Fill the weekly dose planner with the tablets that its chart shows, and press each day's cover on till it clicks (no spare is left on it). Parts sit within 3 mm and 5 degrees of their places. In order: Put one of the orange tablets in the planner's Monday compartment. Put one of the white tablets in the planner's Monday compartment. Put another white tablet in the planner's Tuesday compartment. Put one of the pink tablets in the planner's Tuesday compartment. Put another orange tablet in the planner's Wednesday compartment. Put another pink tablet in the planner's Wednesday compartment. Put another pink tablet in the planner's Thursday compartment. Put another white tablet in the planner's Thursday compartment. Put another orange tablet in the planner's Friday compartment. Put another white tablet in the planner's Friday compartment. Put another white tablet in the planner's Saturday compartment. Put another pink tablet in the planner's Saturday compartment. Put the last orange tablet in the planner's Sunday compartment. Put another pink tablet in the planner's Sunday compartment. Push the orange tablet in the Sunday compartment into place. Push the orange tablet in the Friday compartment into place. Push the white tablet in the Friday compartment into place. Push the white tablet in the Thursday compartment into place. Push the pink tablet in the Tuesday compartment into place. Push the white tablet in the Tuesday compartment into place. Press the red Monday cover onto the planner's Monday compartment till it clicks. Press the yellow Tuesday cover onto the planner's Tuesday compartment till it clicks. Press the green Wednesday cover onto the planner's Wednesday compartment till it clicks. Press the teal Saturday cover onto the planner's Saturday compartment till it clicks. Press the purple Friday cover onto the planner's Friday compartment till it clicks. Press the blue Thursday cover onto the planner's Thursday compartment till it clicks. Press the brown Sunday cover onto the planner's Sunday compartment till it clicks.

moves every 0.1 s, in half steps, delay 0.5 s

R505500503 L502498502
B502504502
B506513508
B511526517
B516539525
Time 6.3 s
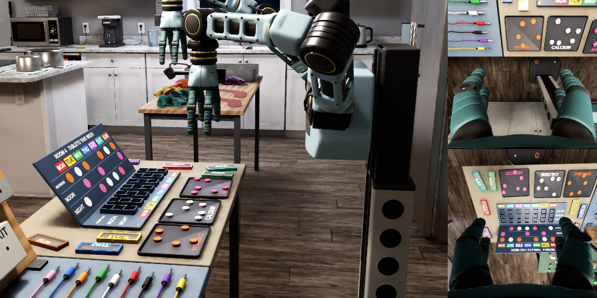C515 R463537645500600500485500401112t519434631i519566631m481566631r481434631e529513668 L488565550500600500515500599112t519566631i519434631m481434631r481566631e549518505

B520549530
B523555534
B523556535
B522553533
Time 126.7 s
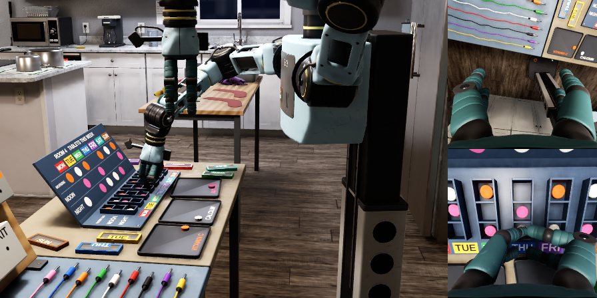C515 R440633640480598503514500599000t502501632i519513606m481513605r481487605e503544683 L480542492500600500496500600112t519566631i519434631m481434631r481566631e549496458

hold
R500498502
R502492502t500497501
R502478502
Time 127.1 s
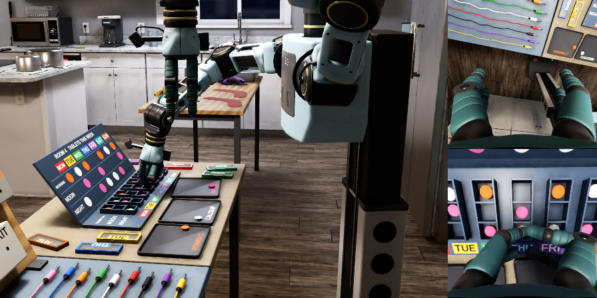C515 R440633640480598503514500599000t501502632i519513606m481513605r481487605e502543683 L480542491500600500496500600112t519566631i519434631m481434631r481566631e549495458

R502468498
R494466483t500501500
R486472464
R474480434
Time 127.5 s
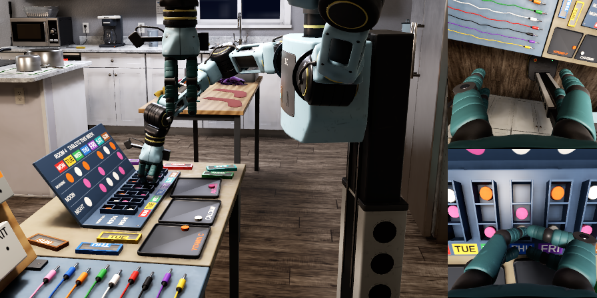C515 R440633640480598503514500599000t501501632i519513606m481513605r481487605e502543682 L480542491500600500496500600112t519566631i519434631m481434631r481566631e548495458

R465484411
R459492396
R459498394
R467506411
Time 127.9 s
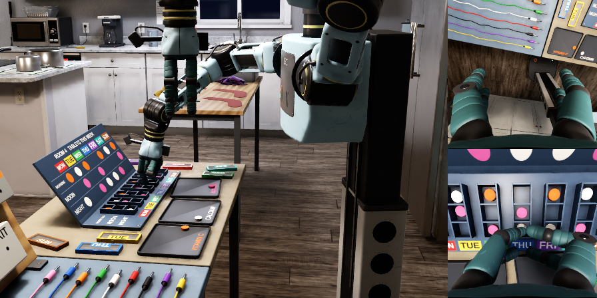C515 R439629640480598503514500599000t501499633i519513606m481513605r481487605e503542683 L480542492500600500496500600112t519566631i519434631m481434631r481566631e549495458

R475510432
R486508462
hold
R500500498
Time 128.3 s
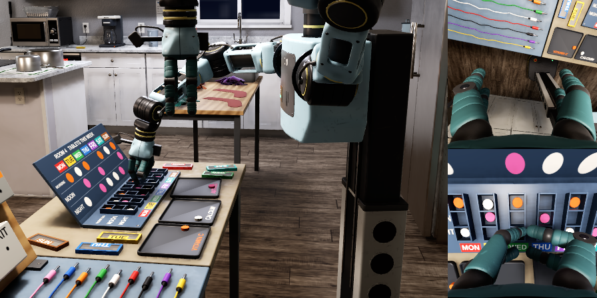C515 R433626626480598503514500599000t501500633i519513606m481513605r481487605e494542674 L480542492500600500496500600112t519566631i519434631m481434631r481566631e549495458

hold
hold
R502516502
R502530502
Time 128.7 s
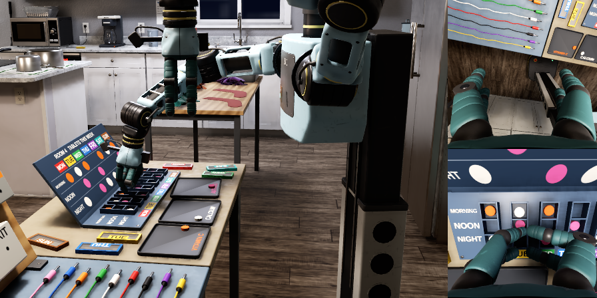C515 R428627614480598503514499599000t501500633i519513606m481513605r481487605e487545663 L480542491500600500496500600112t519566631i519434631m481434631r481566631e549495458

R503534503
R502526502
R500514502
hold
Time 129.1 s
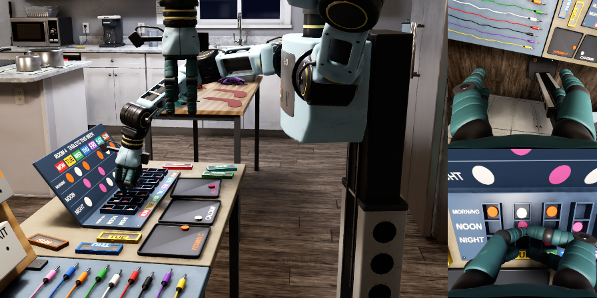C515 R428628613480598503514500599000t501500633i519513606m481513605r481487605e487545663 L480542491500600500496500600112t519566631i519434631m481434631r481566631e549495458

R504504501e497496497
R506504501
R508504500
R508504500
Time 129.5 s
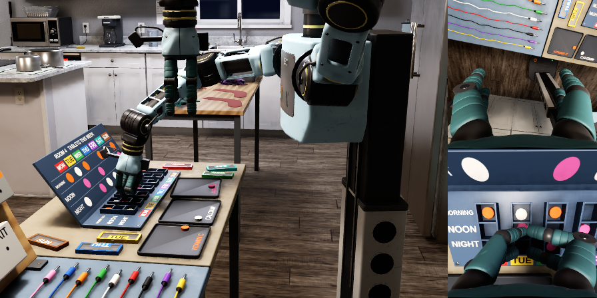C515 R428633613480598503514500599000t501500633i519513606m481513605r481487605e487547662 L480542491500600500496500600112t519566631i519434631m481434631r481566631e549495458

R506502501
Rt500497501
R502498500
R502492500t499497501
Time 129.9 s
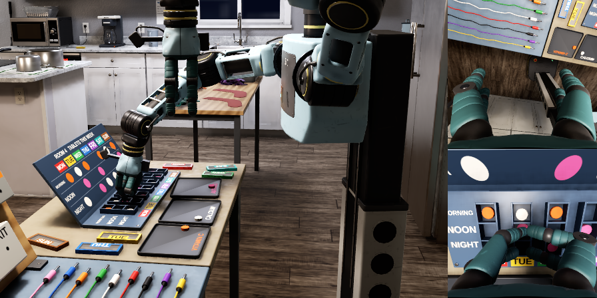C515 R428633612480598503514500599000t501501632i519513606m481513605r481487605e487547662 L480542491500600500496500600112t519566631i519434631m481434631r481566631e549495458

R502478500t499497501
R500466502
R488466503t500501500
R473476506t500501499
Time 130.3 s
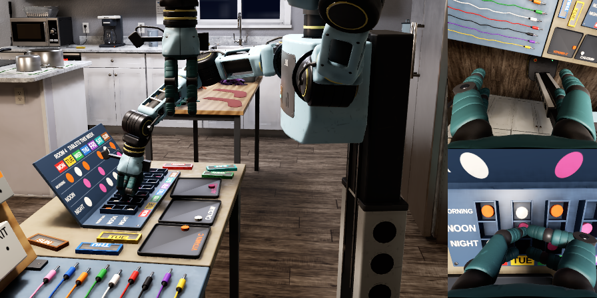C515 R428633612480598503514500599000t502502632i519513606m481513605r481487605e487546662 L480542491500600500496500600112t519566631i519434631m481434631r481566631e549496458

R460488506
R457498507
R471500506
hold
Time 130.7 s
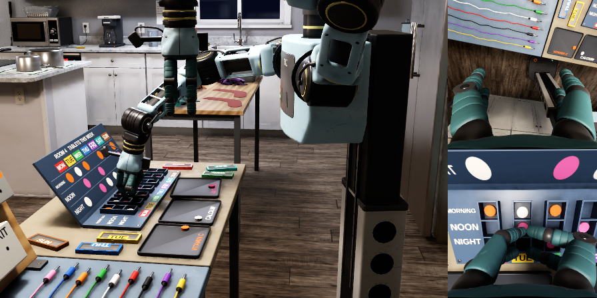C515 R428630612480598503514500599000t501499633i519513606m481513605r481487605e487545663 L480542491500600500496500600112t519566631i519434631m481434631r481566631e549496458

hold
R502498502
hold
R502502500
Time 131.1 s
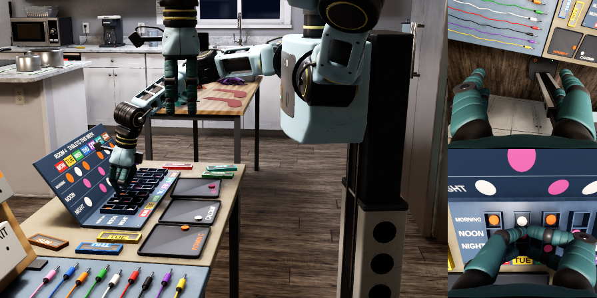C515 R423627613480598503514500599000t501500632i519513606m481513605r481487605e486545660 L480542491500600500496500600112t519566631i519434631m481434631r481566631e549496458

R502518500
R502532500
R502534502
R502526502
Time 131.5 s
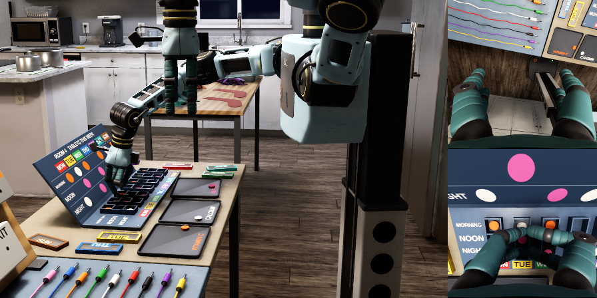C515 R421627614480598503514500599000t501500632i519513606m481513605r481487605e485545659 L480542491500600500496500600112t519566631i519434631m481434631r481566631e549496458

hold
hold
R500504502t500500501
R498504502
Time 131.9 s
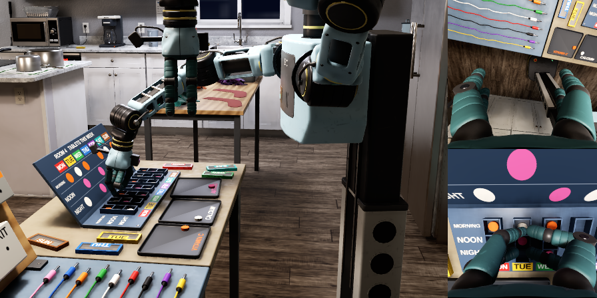C515 R420630613480598503514500599000t501500632i519513606m481513605r481487605e485547658 L480542491500600500496500600112t519566631i519434631m481434631r481566631e549496458

R497504503
R497504503
hold
hold
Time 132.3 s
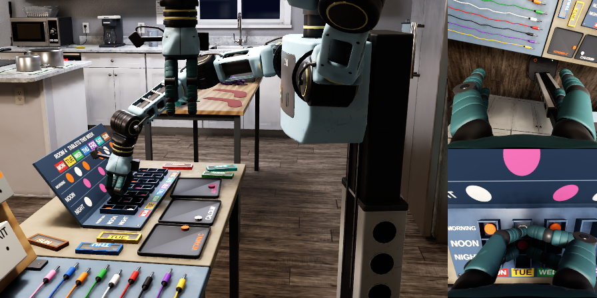C515 R421633613480598503514500599000t501501632i519513606m481513605r481487605e485548658 L480542491500600500496500600112t519566631i519434631m481434631r481566631e549496458

R501498504
R501492504
R500480502t500497501
R504466501t500498500
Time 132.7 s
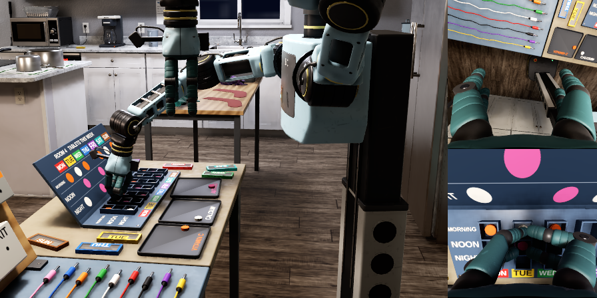C515 R420633613480598503514500599000t501503632i519513606m481513605r481487605e485548657 L480542491500600500496500600112t519566631i519434631m481434631r481566631e549496458

R520452498t500499500
R536442496
R548436494t500501500
R548438496
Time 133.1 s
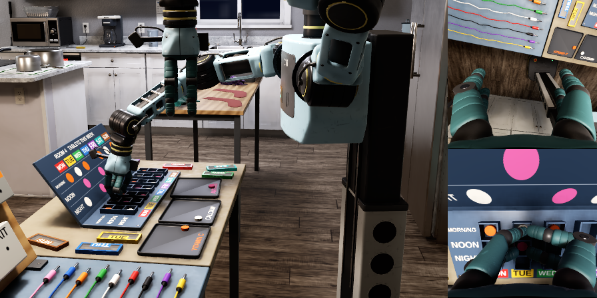C515 R420633614480598503514500599000t501501633i519513606m481513605r481487605e485548657 L480542491500600500496500600112t519566631i519434631m481434631r481566631e549496458

R536456496
R518476498
hold
hold
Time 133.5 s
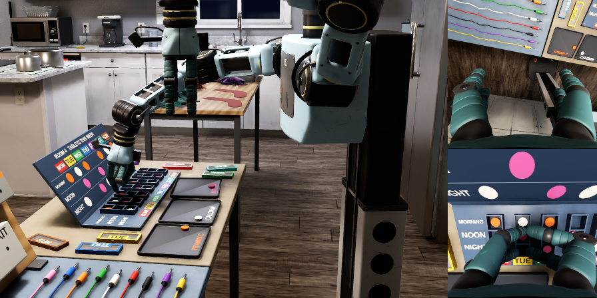C515 R423624613480598503514500599000t501500633i519513606m481513605r481487605e486544661 L480542491500600500496500600112t519566631i519434631m481434631r481566631e549496458

hold
R514500519
R529504539
R549506567
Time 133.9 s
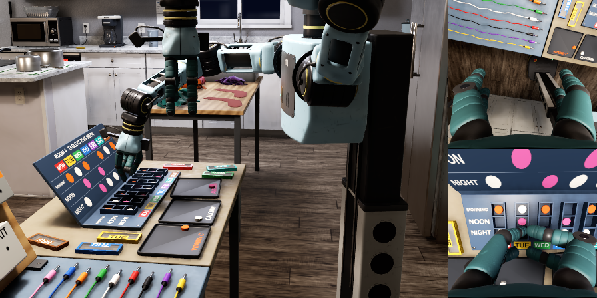C515 R428617612480598503514500599000t501501633i519513606m481513605r481487605e488540665 L480542491500600500496500600112t519566631i519434631m481434631r481566631e549496458

R562510587e557492576
R571512601e571492583
R571516601e576494578
R561518585
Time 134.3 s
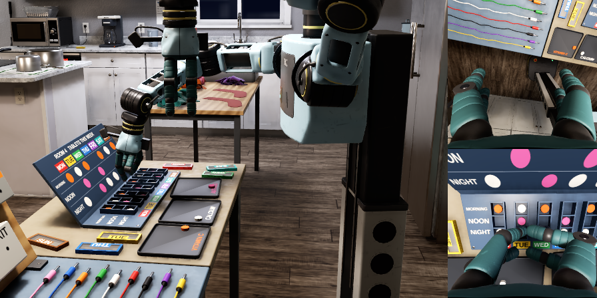C515 R429617614480598503514500599000t501501633i519513606m481513605r481487605e488540666 L480542491500600500496500600112t519566631i519434631m481434631r481566631e549496458

R546518564
R526512535
hold
R505502505
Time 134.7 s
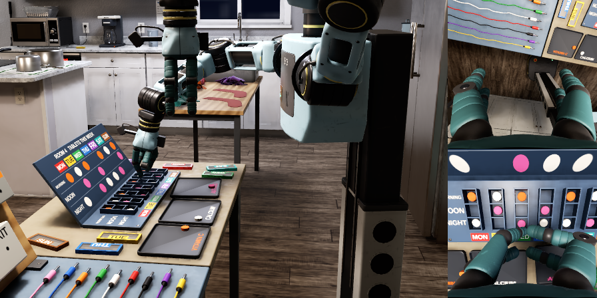C515 R439619628479598503514500599000t501501633i519513606m481513605r481487605e498539678 L480542492500600500496500600112t519566631i519434631m481434631r481566631e549495458

hold
hold
R502498500t500499500m500500501r500500501
Rt503490503i500505508m500505509r500495509
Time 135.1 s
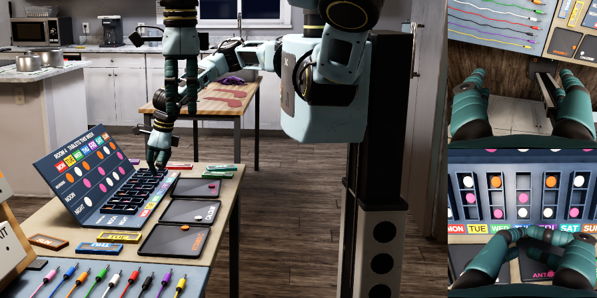C515 R447622639479598503514500599000t501501633i519513606m481513605r481487605e508539687 L480542492500600500496500600112t519566631i519434631m481434631r481566631e549495458

Rt506473506i500521521m500521522r500479522
Rt512450503i500540525m500541525r500459525
Rt512451498i500546517m500546516r500454516
Rt509466494i500533506
Rt505480493i500518499m500518499r500482499
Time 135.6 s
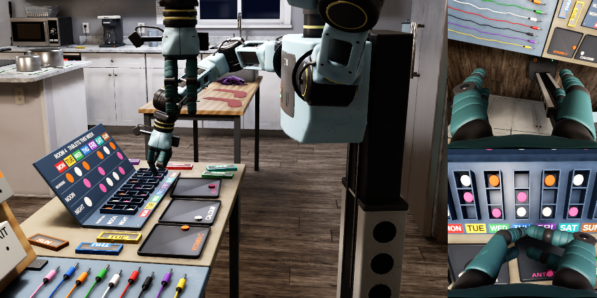C515 R447622639480598503514500599000t501500633i519513606m481513606r481487606e508539688 L480542492500600500496500600112t519566631i519434631m481434631r481566631e549495458

Rt504490496
hold
R503500503t501504500i500495500m500494500r500506500
R505500523500500498500t500512500i500488500m500488500r500512500
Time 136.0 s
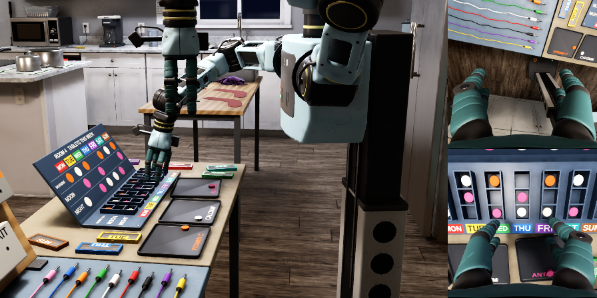C515 R447622639480598503514500599090t514448636i519555633m481555632r481445632e508539687 L480542492500600500496500600112t519566631i519434631m481434631r481566631e549495458

R509502549499498496500i500488500m500488500r500512500
R513504587499498494500t500510499i500489499m500489499r500511499
R517504615498496492500t500510500i500489500m500489500r500511500
R518504633500496490500t500511500i500489500m500489500r500511500
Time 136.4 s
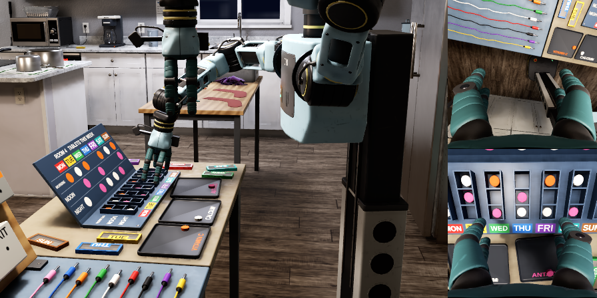C515 R447622639480598503514500599112t518435631i519565631m481565631r481434631e508539687 L480542492500600500496500600112t519566631i519434631m481434631r481566631e549495458

R519506637499496488500t500512500i500488500m500488500r500512500
R519506637499498488500t500511500i500489500m500489500r500511500
R519508637499498488500t500510500i500489500m500489500r500511500
R519510637500496490500t500503500i500495500m500494500r500506500
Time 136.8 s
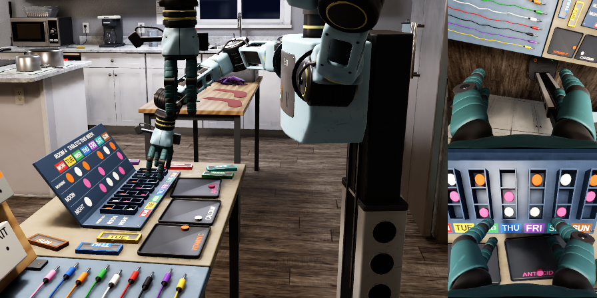C515 R448623649482598502513500599086t518449631i519551631m481551631r481449631e513539690 L480542491500600500496500600112t519566631i519434631m481434631r481566631e549495458

R521512637500496490500t500503500i500496500m500496500r500504500
R521518637502496489500t500503499i500496499m500496499r500504499
R520522631502496489500t500507499i500491499m500491499r500509499
R515526607502496489500t500501500i500499500m500499500r500501500e476502493
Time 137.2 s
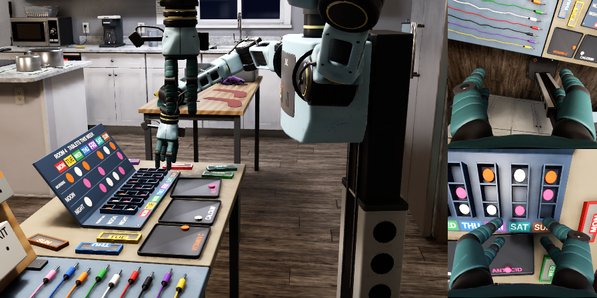C515 R452624673489599501511500599058t518464631i519538631m481538631r481462631e523540695 L480542492500600500496500600112t519566631i519434631m481434631r481566631e549495458

R511524579t500498500m500502500r500498500
R506516546
hold
hold
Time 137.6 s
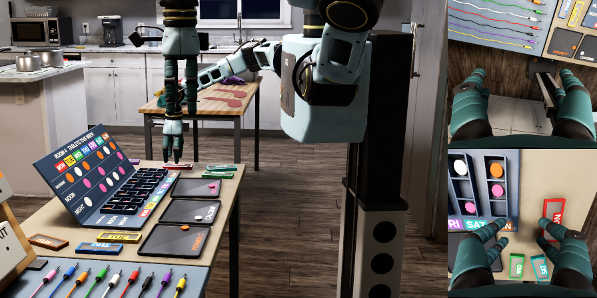C515 R455626694495600500509501600049t519468631i519533631m481533631r481467631e528540697 L480542492500600500496500600112t519566631i519434631m481434631r481566631e549495458

hold
R502498498500500500500
hold
hold
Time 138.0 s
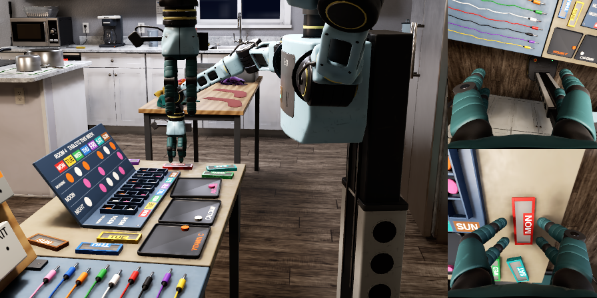C515 R457631710500600500507500600047t519468631i519531631m481531631r481469631e525541696 L480542492500600500496500600112t519566631i519434631m481434631r481566631e549496458

R500518500
R500534500
R500544500
R502536498
R502522498
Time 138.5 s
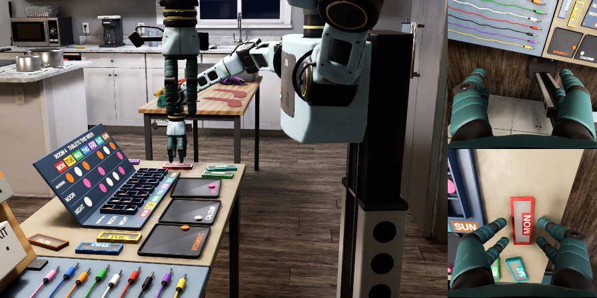C515 R457631710500600500507500600048t519468631i519532631m481532631r481468631e524541696 L480542492500600500496500600112t519566631i519434631m481434631r481566631e549495458

R504510499
hold
Rt500506500i500494500m500494500r500506500
R502502500500498498500t500512500i500489500m500488500r500512500
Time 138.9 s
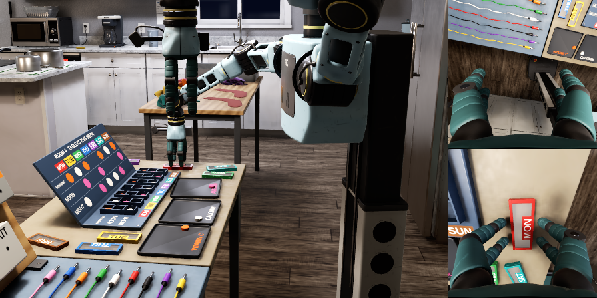C515 R457636710500600500507500600048t519468631i519532631m481532631r481468631e522543695 L480542492500600500496500600112t519566631i519434631m481434631r481566631e549495458

Rt500506500i500495500m500495500r500506500
Rt500504499i500491498m500492498r500508498
Rt500508498i500483496m500485496r500515496
Rt500511496i500479493m500480493r500519494
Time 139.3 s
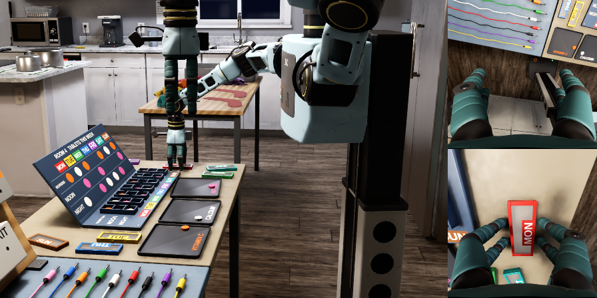C515 R457638710500600500507500600048t519468631i519532631m481532631r481468631e521544694 L480542492500600500496500600112t519566631i519434631m481434631r481566631e549495458

R502500500i500480494m500481494
R502488500t500511497
R501474496
R498462480
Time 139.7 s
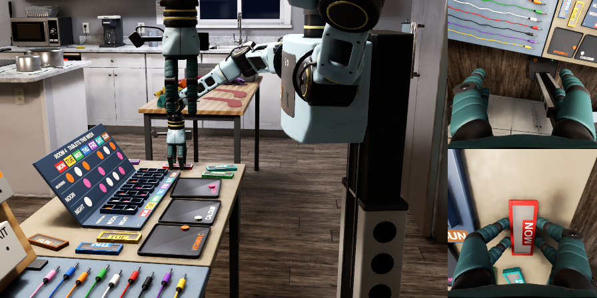C515 R457638710500600500507500600038t519474631i519528631m481527631r481473631e520544694 L480542492500600500496500600112t519566631i519434631m481434631r481566631e548495458

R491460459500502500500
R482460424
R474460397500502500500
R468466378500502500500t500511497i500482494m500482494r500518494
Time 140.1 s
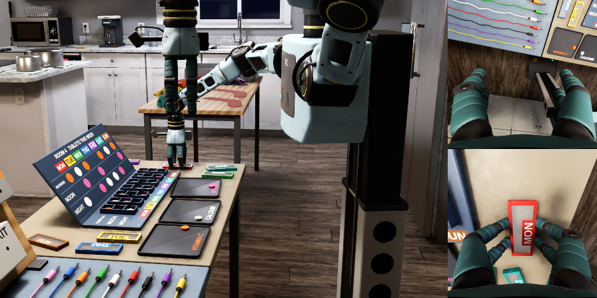C515 R457638710500600500507500600036t519474630i519526631m481526631r481474631e520544694 L480542492500600500496500600112t519566631i519434631m481434631r481566631e548495458

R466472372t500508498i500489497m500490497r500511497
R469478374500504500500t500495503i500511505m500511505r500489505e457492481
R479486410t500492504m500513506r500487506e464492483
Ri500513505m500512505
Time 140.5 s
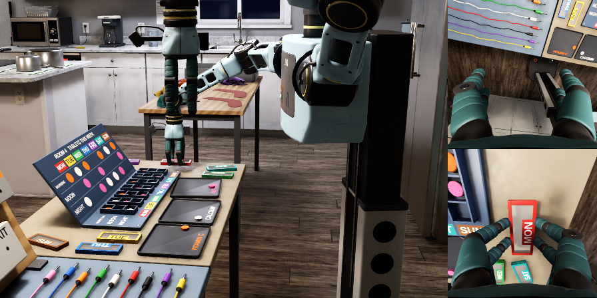C515 R455632704500600500507500600030t519477630i519523630m481523630r481477630e523541695 L480542492500600500496500600112t519566631i519434631m481434631r481566631e549495458

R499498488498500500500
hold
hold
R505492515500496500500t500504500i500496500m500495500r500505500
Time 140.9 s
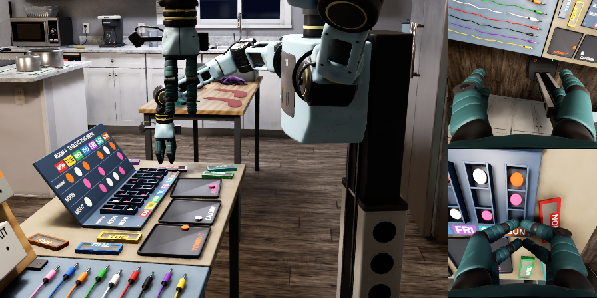C515 R449627683500600501508499600004t519487628i519507626m481508626r481492626e518540693 L480542492500600500496500600112t519566631i519434631m481434631r481566631e548495458

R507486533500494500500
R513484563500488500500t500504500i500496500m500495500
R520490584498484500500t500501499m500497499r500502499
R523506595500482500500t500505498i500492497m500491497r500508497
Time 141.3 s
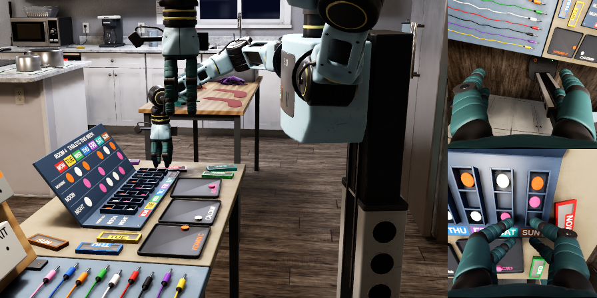C515 R448626677500600500509500600023t519480631i519519631m481520631r481481631e516539692 L480542492500600500496500600112t519566631i519434631m481434631r481566631e549495458

R520520594500482502500t500501500i500497499m500497499r500503499
R516534574500484502500t500505499i500492497m500492497r500508497
R511536549500488500500t500508497i500488495m500488495r500512495
R507526523502492500500t500499501i500501501m500501501r500499501
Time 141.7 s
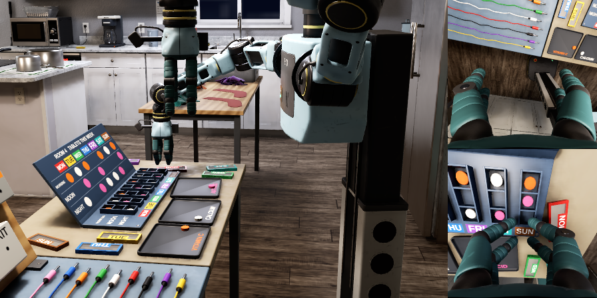C515 R449624682500600500506500600016t519484631i519516631m481515631r481485631e518539693 L480542492500600500496500600112t519566631i519434631m481434631r481566631e549495458

Ri500507503m500508503r500493503
R502502502
Ri500505502
hold
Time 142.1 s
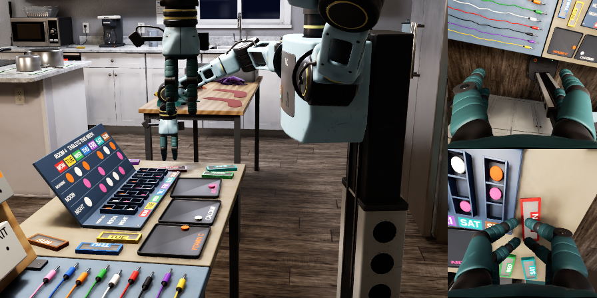C515 R452627698500600499495501600008t519487630i519511629m481510629r481490629e522540695 L480542492500600500496500600112t519566631i519434631m481434631r481566631e549495458

R502500500
R502514500
R502526500
R502530498
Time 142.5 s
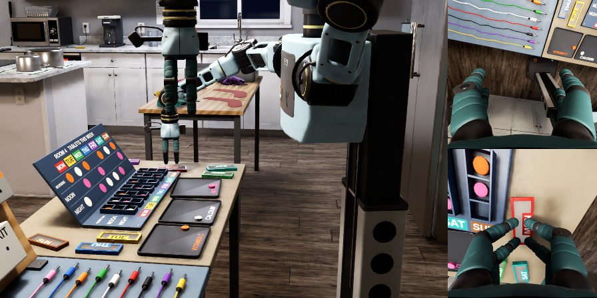C515 R453631701500600500492500600009t519486631i519512630m481512630r481488630e521541694 L480542492500600500496500600112t519566631i519434631m481434631r481566631e549495458

R502524498
hold
R502504502
R504504507
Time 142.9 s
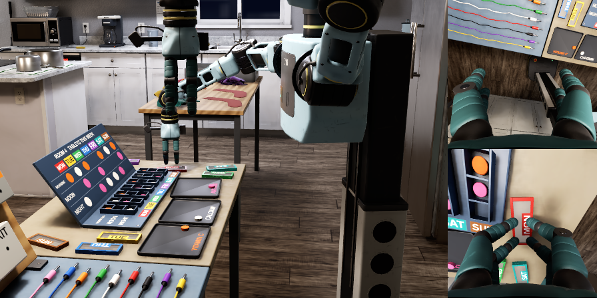C515 R453631701500600500492500600011t519486631i519514631m481514631r481487631e521542694 L480542492500600500496500600112t519566631i519434631m481434631r481566631e549495458

R503504514
R504504520
R505504523
Ri500501501
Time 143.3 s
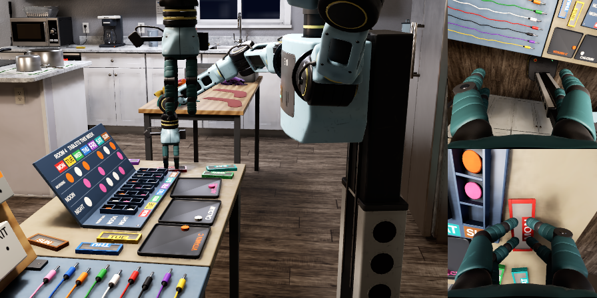C515 R453635701500600500492500600011t519486631i519514631m481514631r481487631e519543693 L480542492500600500496500600112t519566631i519434631m481434631r481566631e549495458

R504500511t500498501i500504501m500503501r500497501
R503488505500500500500i500505501
R502476502t500493501i500510501m500508501r500492501
R502470500t500484500i500516500m500516500r500485500
